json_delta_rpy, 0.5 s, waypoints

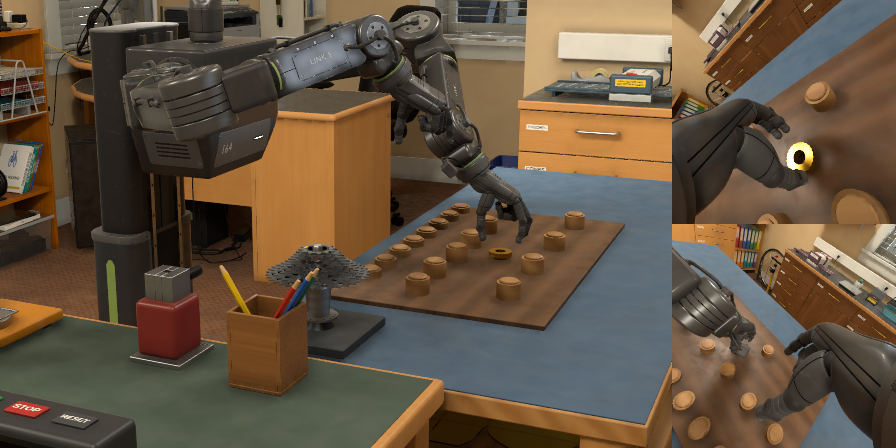R 511 -86 247, -11 27 -96, 92 39 0, 48, tips 12 -2 105, 12 80 105, 5 37 62, -8 34 55, -18 32 50. L 600 76 51, 0 0 -100, -97 -24 0, 50, tips 13 -8 105, 20 -71 105, 5 -71 105, -8 -34 56, -18 -33 50. Base. Camera 1086 -1681 557, -40 88 -26, 91 42 -1

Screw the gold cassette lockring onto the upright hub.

{"right": {"position": {"x": -0.8, "y": 2.0, "z": 0.0}, "rotation": {"roll": 0.1, "pitch": 0.0, "yaw": 0.0}, "thumb": {"thumb_x": -0.4, "thumb_y": 0.3, "thumb_z": -0.1}, "index": {"index_x": -0.1, "index_y": -0.6, "index_z": 0.0}, "middle": {"middle_x": 0.0, "middle_y": 0.0, "middle_z": 0.1}, "ring": {"ring_x": 0.0, "ring_y": 0.0, "ring_z": 0.1}, "little": {"little_x": 0.2, "little_y": 0.0, "little_z": -0.6}}, "left": {"position": {"x": -0.2, "y": 2.2, "z": -27.8}, "rotation": {"roll": 0.2, "pitch": -0.1, "yaw": 1.1}, "thumb": {"thumb_x": 0.1, "thumb_y": 0.3, "thumb_z": 0.0}, "index": {"index_x": 0.0, "index_y": -0.2, "index_z": 0.0}, "middle": {"middle_x": 0.0, "middle_y": -0.3, "middle_z": 0.0}, "ring": {"ring_x": 0.0, "ring_y": -0.1, "ring_z": 0.1}, "little": {"little_x": 0.2, "little_y": 0.0, "little_z": 0.1}}}
